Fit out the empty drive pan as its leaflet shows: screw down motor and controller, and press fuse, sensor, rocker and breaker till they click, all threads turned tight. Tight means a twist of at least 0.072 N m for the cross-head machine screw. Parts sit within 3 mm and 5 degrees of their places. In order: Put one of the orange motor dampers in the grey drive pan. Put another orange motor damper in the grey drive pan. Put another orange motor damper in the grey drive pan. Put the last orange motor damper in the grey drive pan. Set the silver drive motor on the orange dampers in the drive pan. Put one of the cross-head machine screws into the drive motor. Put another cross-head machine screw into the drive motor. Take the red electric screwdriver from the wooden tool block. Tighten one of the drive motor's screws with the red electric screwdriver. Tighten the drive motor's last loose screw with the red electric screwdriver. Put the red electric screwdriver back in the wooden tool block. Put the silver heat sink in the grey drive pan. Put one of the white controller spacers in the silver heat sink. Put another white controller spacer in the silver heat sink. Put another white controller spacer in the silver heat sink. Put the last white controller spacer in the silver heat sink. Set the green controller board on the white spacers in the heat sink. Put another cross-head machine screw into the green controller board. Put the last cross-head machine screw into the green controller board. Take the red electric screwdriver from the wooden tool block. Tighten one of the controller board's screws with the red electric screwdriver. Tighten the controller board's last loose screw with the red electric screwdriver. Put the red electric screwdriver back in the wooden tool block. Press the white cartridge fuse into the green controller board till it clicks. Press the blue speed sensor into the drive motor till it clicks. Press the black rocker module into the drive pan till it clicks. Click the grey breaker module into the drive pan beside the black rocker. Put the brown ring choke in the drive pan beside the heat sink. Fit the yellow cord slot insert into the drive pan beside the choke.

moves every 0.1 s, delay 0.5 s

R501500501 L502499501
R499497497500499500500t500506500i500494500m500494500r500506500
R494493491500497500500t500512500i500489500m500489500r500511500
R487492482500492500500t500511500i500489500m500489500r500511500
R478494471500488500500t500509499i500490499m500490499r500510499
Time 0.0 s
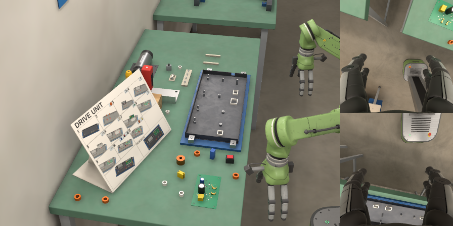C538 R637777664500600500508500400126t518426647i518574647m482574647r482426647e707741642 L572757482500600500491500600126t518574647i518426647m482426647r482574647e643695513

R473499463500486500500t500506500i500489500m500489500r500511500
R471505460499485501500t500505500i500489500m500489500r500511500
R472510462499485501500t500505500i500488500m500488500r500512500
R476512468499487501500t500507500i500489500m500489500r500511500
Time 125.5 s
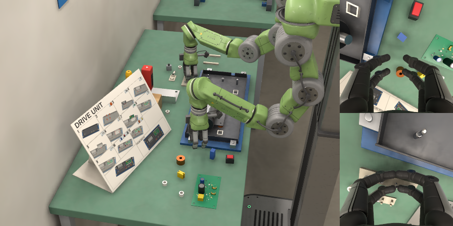C538 R520805724499600500514500401000t518492629i518506629m482510632r482491631e585745683 L523791584499600501516501401027t518522646i518479646m482478646r482522646e595753567

R516484449501523500500t500500499i500499499m500495497r500504497
R519487450500521499500t501500500
R522488452500519500500t500501500
R527489454500516500500t500501500i500499500
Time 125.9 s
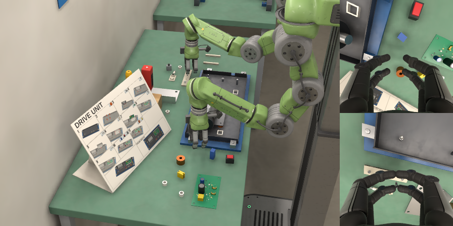C538 R522794716499600502498502400000t518493630i518506629m482510632r482491631e590745678 L523791584499600501516501401027t518522646i518479646m482478646r482522646e595753567

R531489456499512500500
R535490459499509501500
R538492462500506501500r500505498
R540497463
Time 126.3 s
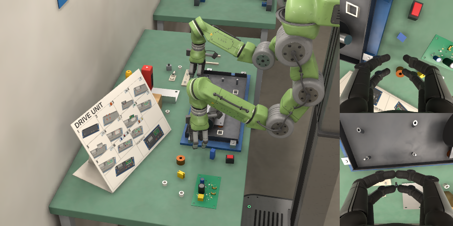C538 R530787694499600505467504406000t519492630i518506629m482510632r482491631e601747669 L523791584499600501516501401027t518522646i518479646m482478646r482522646e595753567

R539503462499499500500
R534512461499494500500
R527521461498489499500
R515526465497485497500
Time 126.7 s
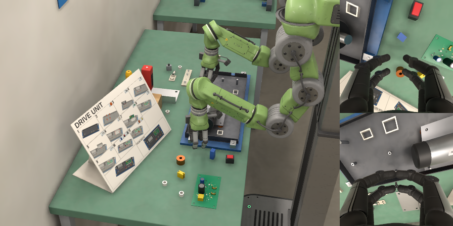C538 R544783677497600506454504411000t518492630i518506630m482510632r482490631e617747663 L523791584499600501516501401027t518522646i518479646m482478646r482522646e595753567

R504527470496484497500
R498521479496487498500
R497513487497492498500
R499506494
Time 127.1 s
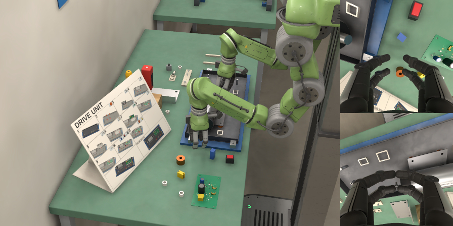C538 R558787660496600505461503408000t518492630i518506630m482510632r482491631e633749666 L523791584499600501516501401027t518522646i518479646m482478646r482522646e595753567

R501502498
hold
hold
hold
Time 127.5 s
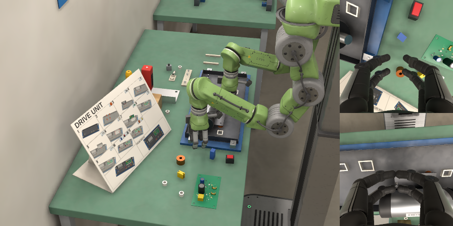C538 R558796650500600500479500402000t518492630i518506630m482510632r482491631e632752667 L523791584499600501516501401027t518522646i518479646m482478646r482522646e595753567

hold
hold
hold
hold
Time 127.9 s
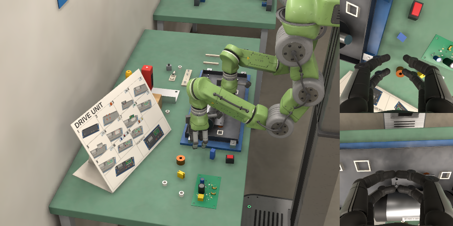C538 R559797650500600500479500402000t518492630i518506630m482510632r482491631e631752667 L523791584499600501516501401027t518522646i518479646m482478646r482522646e595753567

hold
hold
R501500501
hold
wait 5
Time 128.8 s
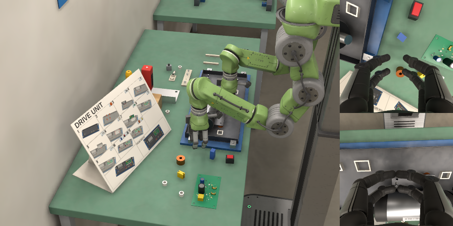C538 R559797650500600500479500402000t518492630i518506630m482510632r482491631e632752667 L523791584499600501516501401027t518522646i518479646m482478646r482522646e595753567

R500501499
R500503499
R501504499
R501505499
R501505500
R501505500
R501505500
R501505500
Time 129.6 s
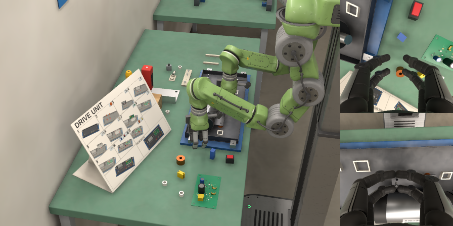C538 R558798650500600500479500402000t518492630i518506630m482510632r482491631e632753667 L523791584499600501516501401027t518522646i518479646m482478646r482522646e595753567

R501505500
R500505500
R500503500
hold
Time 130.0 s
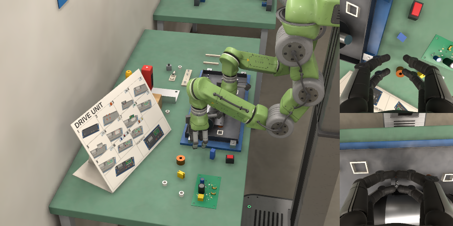C538 R559800650500600500480500402000t518492630i518506630m482510632r482491631e632753667 L523791584499600501516501401027t518522646i518479646m482478646r482522646e595753567

R501500499
hold
hold
hold
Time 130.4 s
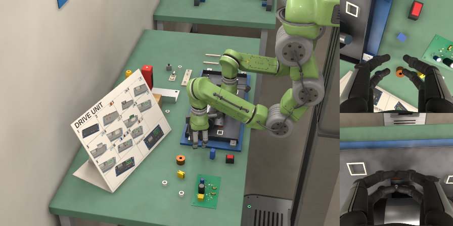C538 R558803650500600500479500402000t518492630i518506630m482509631r482490632e632753667 L523791584499600501516501401027t518522646i518479646m482478646r482522646e595753567

R501493499
R501486499
R501485500
R501489500i500498499
R500493500
hold
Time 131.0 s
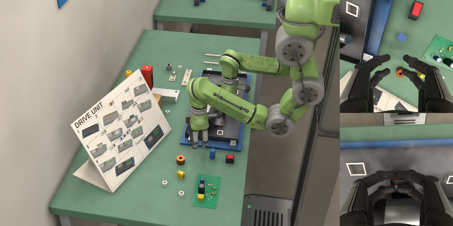C538 R559802650500600499479499402000t518492630i518506630m482507630r482492631e632753668 L523791584499600501516501401027t518522646i518479646m482478646r482522646e595753567

hold
Rm500498499
hold
hold
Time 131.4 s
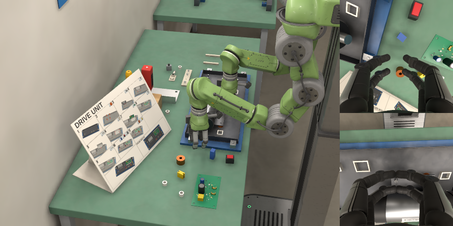C538 R559797650500600500479499402000t518492630i518506630m482507630r482493630e631752667 L523791584499600501516501401027t518522646i518479646m482478646r482522646e595753567

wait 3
R501494500i500499500m500499500r500502499
R500487501500499501500t500497500i500503500m500503500r500498499
R497480508500497501500t500494501i500508501m500507501r500493501
R492475515501495501500t500493501i500509501m500508501r500492501
R484476525502495502500e489486493 Le500501500
R477481534503496503500
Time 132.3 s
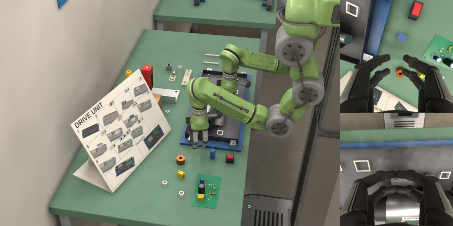C538 R558796650500600500479500402000t518492630i518506630m482507630r482493630e631752667 L523791584499600501516501401027t518522646i518479646m482478646r482522646e595753567

R473487539503498503500
R471493540503502502500
R470498540503505501500
R470502540503506501500
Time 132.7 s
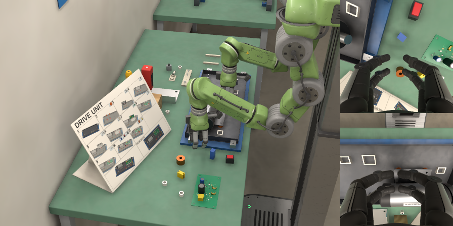C538 R556787654498600500485500401011t518486631i518513631m482513631r482487631e628748665 L523791584499600501516501401027t518522646i518479646m482478646r482522646e595753567

R472506540502507501500
R473509541501507501500
R474513540500505500500
R476516540500504499500
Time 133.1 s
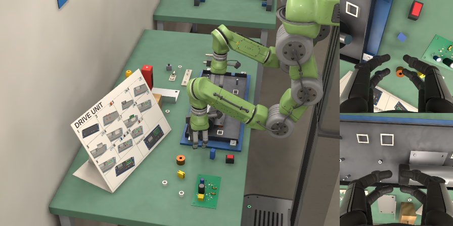C538 R542783673495600504484503401015t518485631i518515631m482515631r482485631e617746664 L523791584499600501516501401027t518522646i518479646m482478646r482522646e595753567

R478519540499502499500
R480521540498499499500
R483520535498497499500
R487517529499496500500
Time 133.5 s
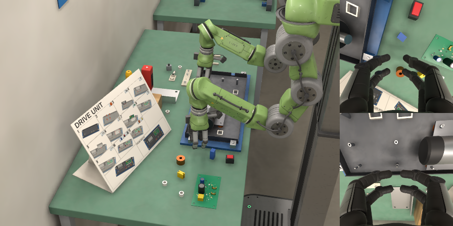C538 R531786689495600505476504403015t518485631i518515631m482515631r482485631e603747668 L523791584499600501516501401027t518522646i518479646m482478646r482522646e595753567

R491512520499496500500
R495507512500497500500
R498503505
hold
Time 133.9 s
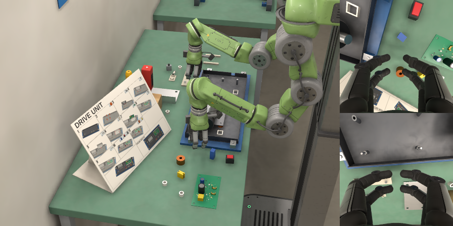C538 R521796708499600501476501403015t518485631i518515631m482515631r482485631e590747675 L523791584499600501516501401027t518522646i518479646m482478646r482522646e595753567

hold
hold
hold
hold
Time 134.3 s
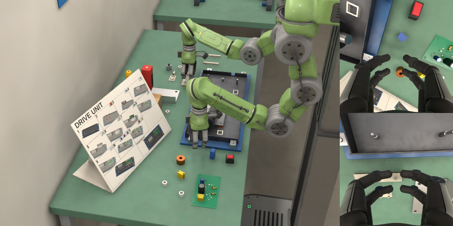C538 R518800714500600500480500402015t518485631i518515631m482515631r482485631e586746679 L523791584499600501516501401027t518522646i518479646m482478646r482522646e595753567

R501505500499500500500
R501512500
R501515500
R501515500
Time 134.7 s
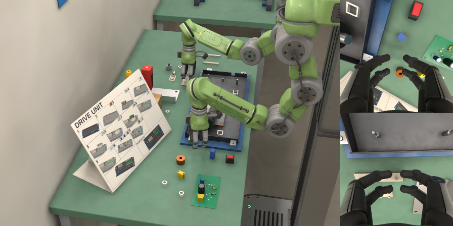C538 R518800714500600500480500402015t518485631i518515631m482515631r482485631e586746679 L523791584499600501516501401027t518522646i518479646m482478646r482522646e595753567

R501513500
R501509499
hold
R501500499
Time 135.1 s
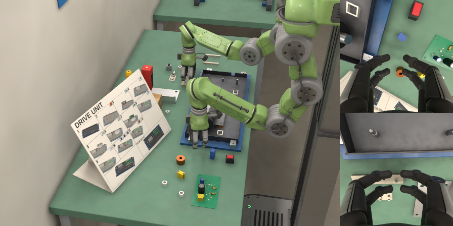C538 R518804714500600499480499402015t518485631i518515631m482515631r482485631e586747679 L523791584499600501516501401027t518522646i518479646m482478646r482522646e595753567

hold
hold
Rt500504500i500497500m500497500r500503500
Rt500507500i500495500m500495500r500506500
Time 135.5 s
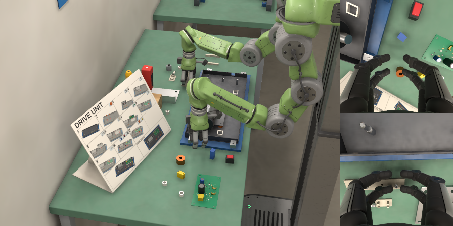C538 R518808714500600499480499402015t518485631i518515631m482515631r482485631e586747679 L523791584499600501516501401027t518522646i518479646m482478646r482522646e595753567

Ri500495500m500495500
Rt500504500i500494500m500495500r500506500
Rt500503500i500494500m500495500r500506500
Rt500504499i500494499m500500499r500501499
Rt500499499i500499499m500498498r500503498
Rt500501498i500497497m500494497r500506496
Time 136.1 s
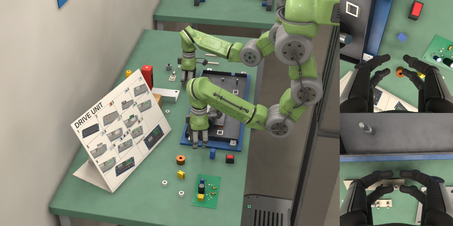C538 R518808714500600499480499402005t519491631i518511631m482511631r482489631e586748679 L523791584499600501516501401027t518522646i518479646m482478646r482522646e595753567

Rt500500499i500498498m500495498r500505498
Rt500503498i500495497m500492496r500508496
hold
R501499500t500501499i500499499m500495497r500505497
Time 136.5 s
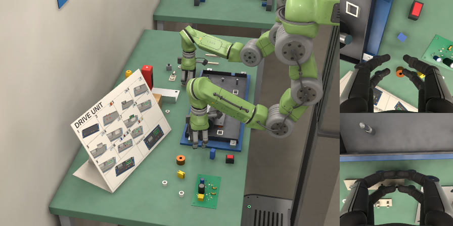C538 R518808714500600500480499402000t519493631i518507631m482511631r482491632e587748679 L523791584499600501516501401027t518522646i518479646m482478646r482522646e595753567

R501493500m500495498
R501486500
R501477499
R502470495500502500500
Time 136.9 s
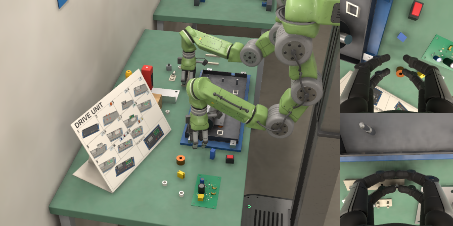C538 R518808714500600499480499402000t518493630i518506630m482510631r482491632e587748679 L523791584499600501516501401027t518522646i518479646m482478646r482522646e595753567

R507469481500509500500
R514472465500516499500
R519475457500517499500
R521477456499514499500
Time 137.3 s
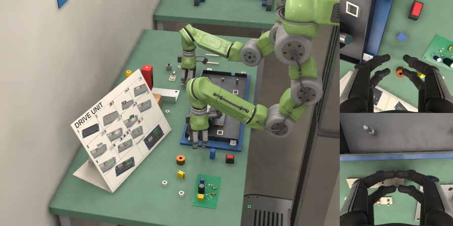C538 R518804714500600499480499402000t518493630i518506630m482510631r482491631e587747679 L523791584499600501516501401027t518522646i518479646m482478646r482522646e595753567

R523480456499511499500
R524482455498508499500
R526485455498505499500
R527487455499503499500
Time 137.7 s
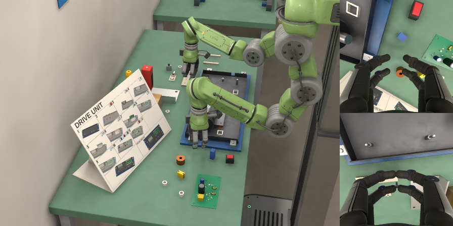C538 R522792704499600500465500406000t518493630i518506630m482510632r482491631e593747673 L523791584499600501516501401027t518522646i518479646m482478646r482522646e595753567

R527490455
R526493454500499499500
R525498453500498500500
R524502452500497500500
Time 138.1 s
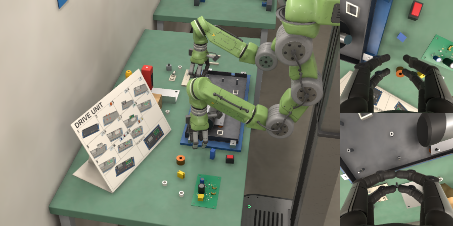C538 R533782683499600499451499413000t518493630i518506630m482510632r482491631e604746666 L523791584499600501516501401027t518522646i518479646m482478646r482522646e595753567

R523507452501495500500
R521513452501493500500
R516520453501491500500
R512524456500489500500
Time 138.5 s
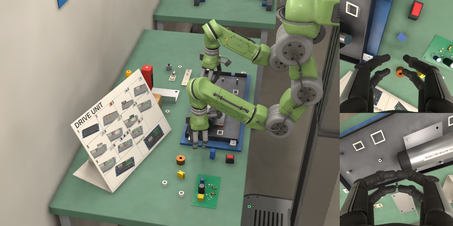C538 R543779666499600500450500413000t518493630i518506630m482510632r482491631e616745664 L523791584499600501516501401027t518522646i518479646m482478646r482522646e595753567

R507526462498487499500
R503526469497486498500
R500520479497489498500
R500512488497493499500
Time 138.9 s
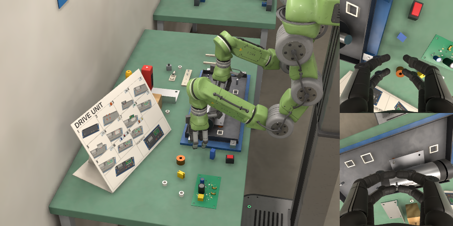C538 R552785643498600503459502409000t518493630i518506630m482510632r482491631e621750665 L523791584499600501516501401027t518522646i518479646m482478646r482522646e595753567

R500505494498496500500
hold
R501500500
hold
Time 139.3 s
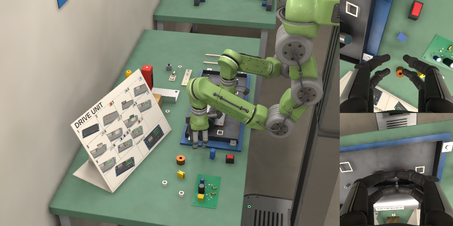C538 R554795629500600501477501403000t518493630i518506630m482510632r482491631e618755665 L523791584499600501516501401027t518522646i518479646m482478646r482522646e595753567

hold
hold
hold
hold
